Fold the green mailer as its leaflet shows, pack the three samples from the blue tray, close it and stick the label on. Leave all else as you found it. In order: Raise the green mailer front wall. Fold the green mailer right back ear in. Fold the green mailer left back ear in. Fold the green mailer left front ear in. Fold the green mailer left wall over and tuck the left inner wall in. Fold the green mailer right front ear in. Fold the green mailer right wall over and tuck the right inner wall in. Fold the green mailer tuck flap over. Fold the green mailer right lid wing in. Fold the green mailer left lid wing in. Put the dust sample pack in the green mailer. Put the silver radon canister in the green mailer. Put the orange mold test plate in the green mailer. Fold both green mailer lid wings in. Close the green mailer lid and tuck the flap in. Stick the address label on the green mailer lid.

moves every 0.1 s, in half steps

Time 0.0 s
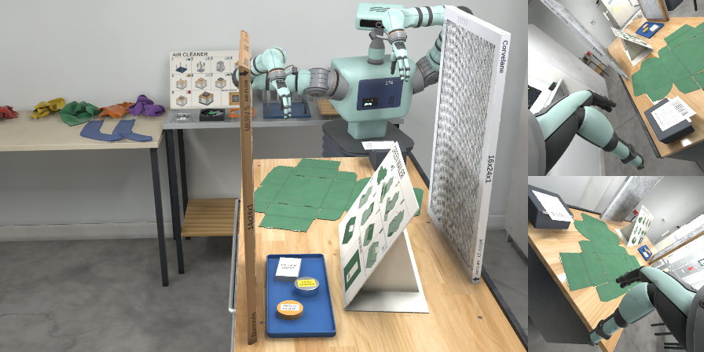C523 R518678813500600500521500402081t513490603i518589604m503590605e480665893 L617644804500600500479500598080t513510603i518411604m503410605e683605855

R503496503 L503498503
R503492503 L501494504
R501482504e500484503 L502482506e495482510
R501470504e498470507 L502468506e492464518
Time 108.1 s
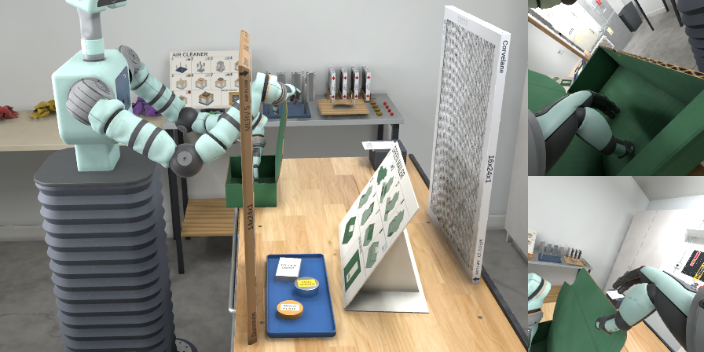C523 R517646719498581559574462555055t512506604i518573605m503573605e447661654 L491717745507600498503501600050t510493604i518429605m503430605e431681807

R507566499500498494500
R500540497499484487500e488524513 Lt501500501
R499510499500474482500 Lt502500501
R500498500500472479500
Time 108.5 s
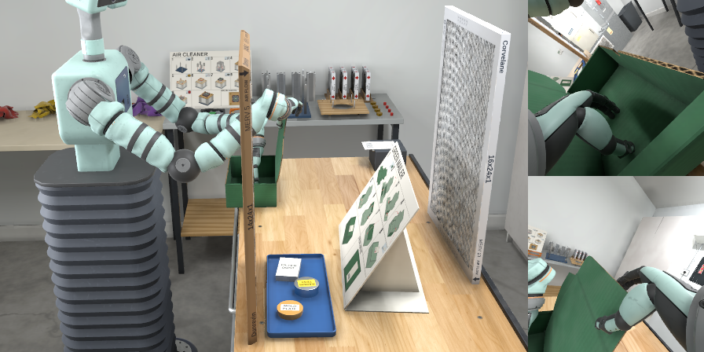C523 R517654719499581559564455562055t512506604i518573605m503573605e445666657 L491717744507600499503501600050t510493604i518429605m503430605e431681807

R500498500500472476500 Lt503500501i500495500
R497498500500474476500
R493498498500482473500 Lt504500500
R490498498499492469500
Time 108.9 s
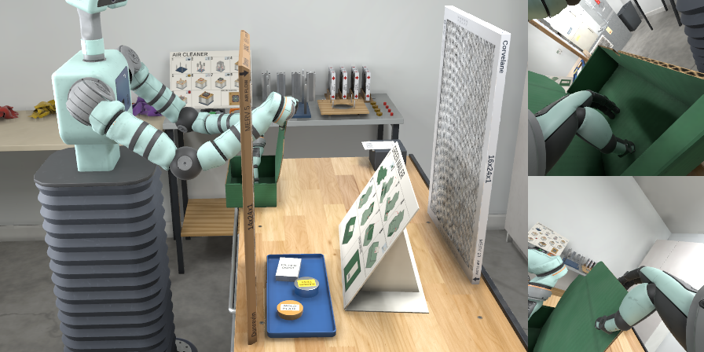C523 R517654719504580559542445572055t513506604i518573605m503573605e446665659 L491717744507600499503501600050t510493605i518429605m503430605e431681807

R486498499498498464500 Lt505499500
R483500499499500463500
R483500499499498463500 Lt505499500
R484502501499498463500 Lt506499500i499495500
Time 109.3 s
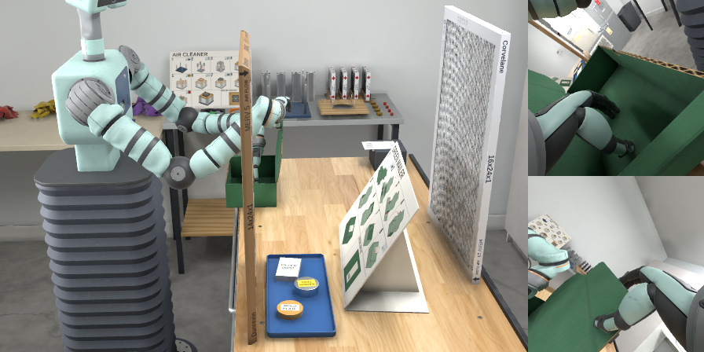C523 R514654719525577558525437573056t516506605i517574605m503573605e441672659 L491717744507600499503501600050t510493604i518429605m503430605e431681807

R486504499499500463500t496500500e472538517
R486506499499500463500t494500500 Lt506499501
R487508501499498463500i502498501 Lt506499501
R487510501499498463500t492500500e470526497
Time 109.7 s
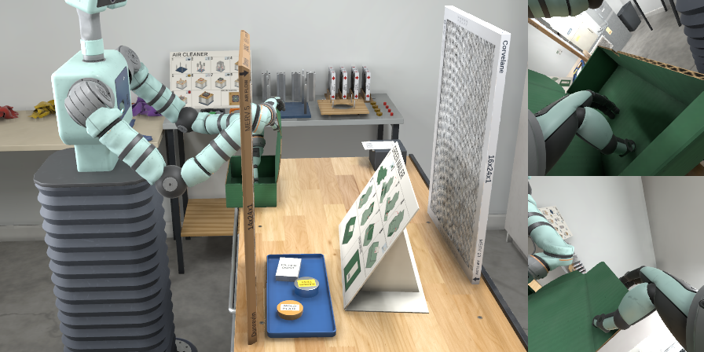C523 R511654719546568558507432573056t517506605i516576605m503573605e434680662 L491717744507600499503500600050t512492604i517429605m503430605e431681806

R490512501499498463500t491499500i503496501e468526494 Li500496501
R490512501498498462500t491499499i503495500e469524495
R490514501498498462500t495503499i502497500m500499500e471522494
R492514500499498463500t498512499i500493500m500496499e470522500
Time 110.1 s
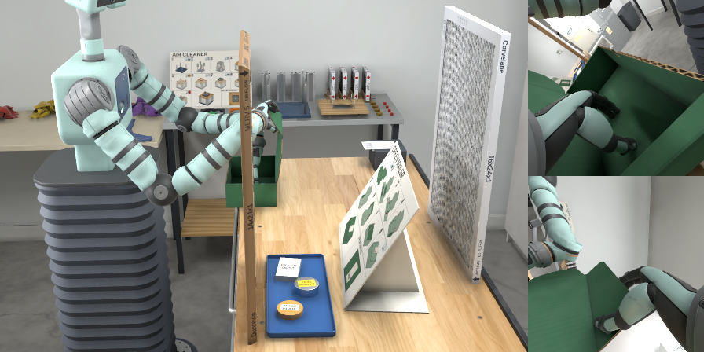C523 R508656719562552558488433574056t514506605i517575605m503573605e428685660 L491717744507600499503501600049t515492605i517429606m503430605e431681806

R493514501499500463500t500519498i500488500m500494499e473520497 Lt502500500
R493516501498500462500t499512499i500490500m500496500e475518496
R493516501498498462500t498504500m500500501e475516493 Lt501500500i501495500
R494516500498498462500t497496501i501496501m500502501e478514496
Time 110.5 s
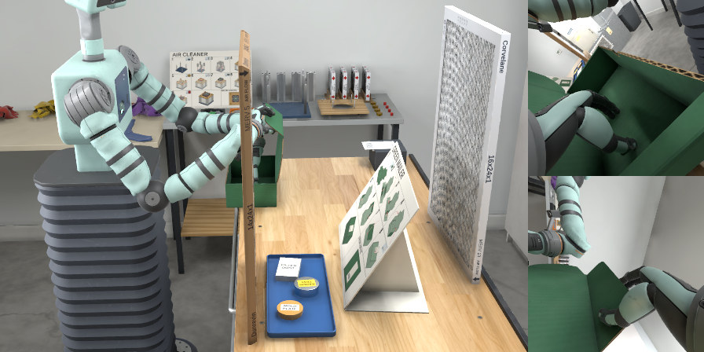C523 R506658719575533558470440574041t516517604i516571605m503568605e422690659 L491717744507600499503501600049t515492605i517429606m503430605e431681806

R497516500499500463500t497495500i502498500m500503500e480512496
R497518500499500463500t497495500i502499500e482510500 Lt500501500
R497518500498500462500t498495500m500502500e484508501
R499518499498500462500t498495500i501500500e489504497 Lt499501500
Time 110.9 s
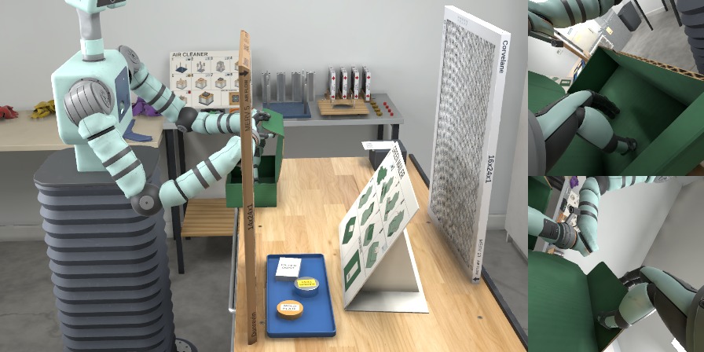C523 R505660719581511558454451574047t515512604i517572605m503571605e417692659 L491717744507600499503501600049t515492604i518429606m503430605e431681807

R500518500499498463500e493504498
R500520500498498464500t498497500m500501500e496504501 Lt498501500
R503520500498500464500e497502505
R503518500499500463500t499498500e501502516 Li501496499
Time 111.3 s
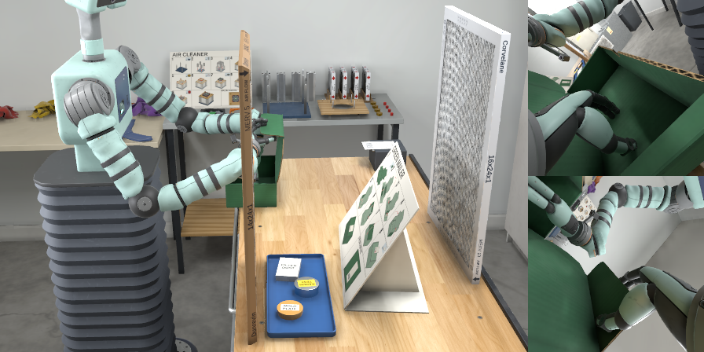C523 R504663719581488558442466574052t513508605i517573605m503572605e416693660 L491717744507600499503501600049t515492604i517429606m503430605e431681807

R504518499499500463500 Lt497501500
R506518500499500463500
R503514489499500469500t500498500i501499501
R497506457i501500501m500501500
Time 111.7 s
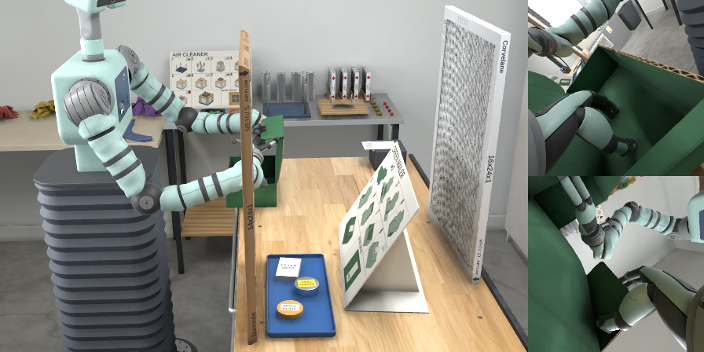C523 R504666718575467558435483574054t513507604i517574605m503572605e417693664 L491717744507600500502500600050t514492604i517429604m503430605e431681806

R493500444499500496500 Lt496500500i502496501
R495498464i501497500
hold
Ri501496500 Lt495500501
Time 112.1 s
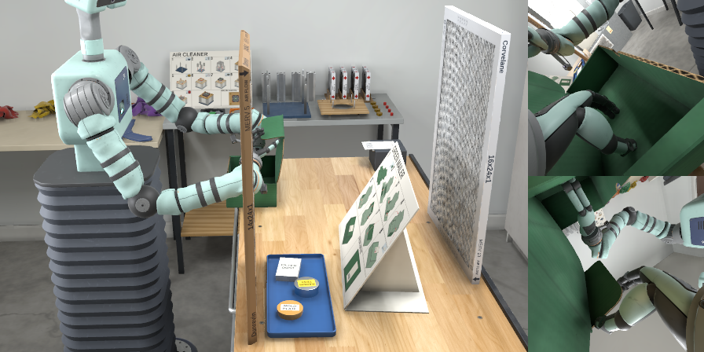C523 R503666710574466558435484574056t513506605i517574605m503573605e415693660 L491717744507600499502500600050t514492604i518429605m503430605e431681807

hold
R499498490500502506500t500504500i501495500m500496500
R485494465502508520500t500505500i501495500m500495500 Lt495501500i501497501
R472490447503512530500i500495500m500495500
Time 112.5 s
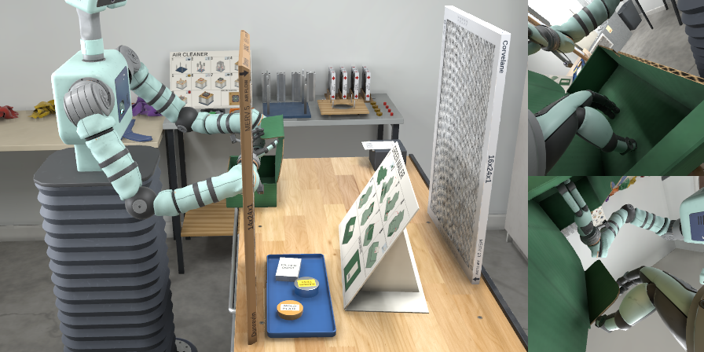C523 R501666707578471556438479576050t513508605i518572605m503570605e412694658 L491717744507600500502500600050t514492605i518429605m503430605e431681806

R467488441504512534500t500505500i500496500m500499500 Lt494501499
R469492444505512536500t500514498i500490499m500496499
R473504460504512534500t501524495i500484498m500492498
R475514474504512534500t499497500i500501500m500500501 Li501497500
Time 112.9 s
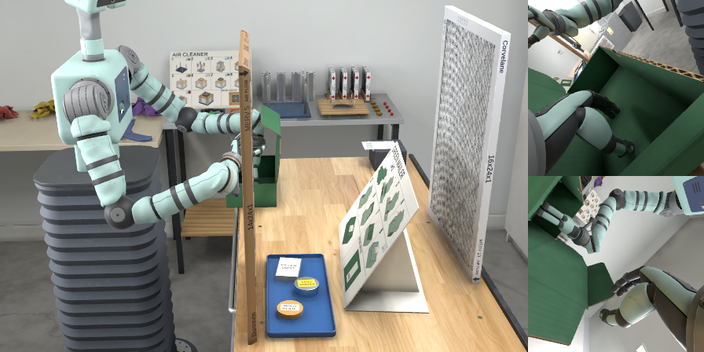C523 R495666696588492547453463580028t513522603i517561604m503565604e400696648 L491717744507600498503502600050t510493604i518429606m503430605e431681807

R477518483505512533500m500503501 Lt499500500
R478522490505512533500t499486502 Lt500499500
R478524490504512534500 Lt501500500
R479524489505512536500e462494472
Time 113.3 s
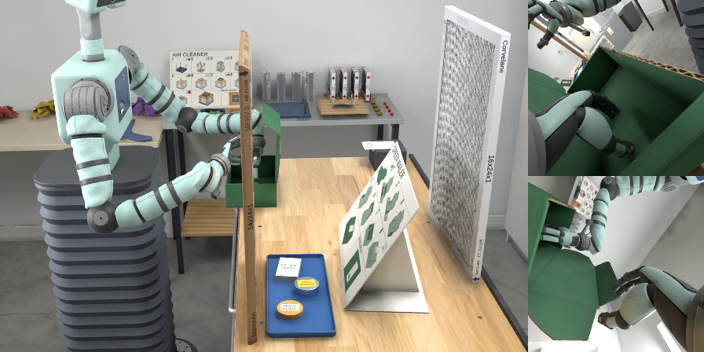C523 R489671692591514539473451583043t512512604i518567605m503568605e390696642 L491717744507600498503501600051t510493604i518429606m503430605e431681807

R479524489505512536500e466490471 Lt502499500
R478524490504512534500 Li500498500
R478522490504512534500 Lt503499500
R484522491505510533500
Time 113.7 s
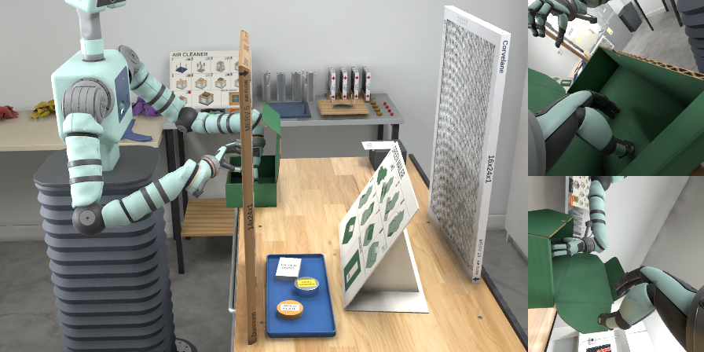C523 R484678690588537531495444582044t512512604i518567605m503568605e383693634 L491717744507600498503501600051t510493604i518429605m503430605e431681807

R493518493511510530500 Lt504499501
R500514497517508531500
R504510499522506528500 Lt505498501
R507506499525506526500
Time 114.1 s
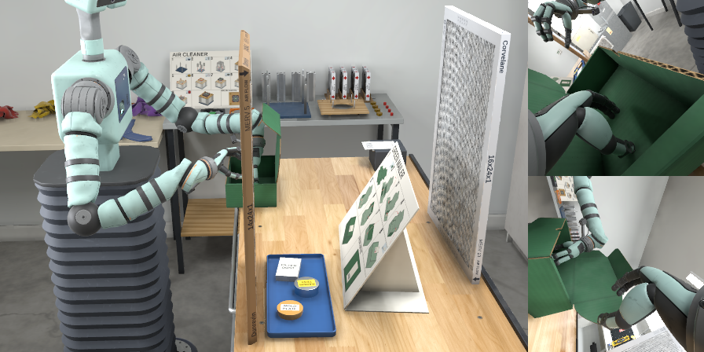C523 R483682689579552531514435575044t512512604i518567605m503568605e381692632 L491717744507600499503501600051t510493604i518429605m503430605e431681806

R509504498525508526500 Lt505498500
R509506498525508526500 Lt506498500
R510506499525506526500e502510517
R510506499527506524500e503510519 Lt506498500i499498500
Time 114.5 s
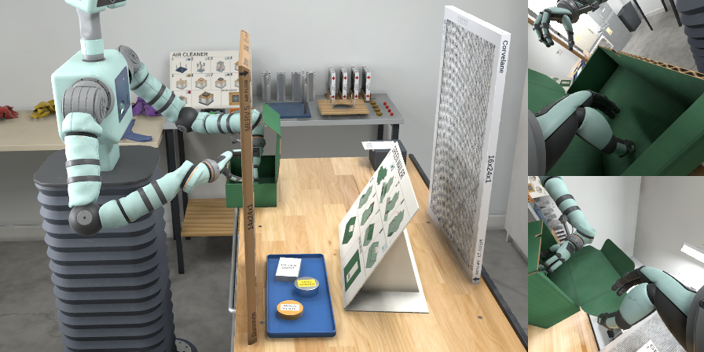C523 R484683688570560538531426560044t512512604i518567605m503568605e382693634 L491717744507600499503501600050t512492604i518429605m503430605e431681806

R510506499527508524500
R510506499525508526500 Lt505498501
R511506501525506526500 Li499499501
R513506499525506526500
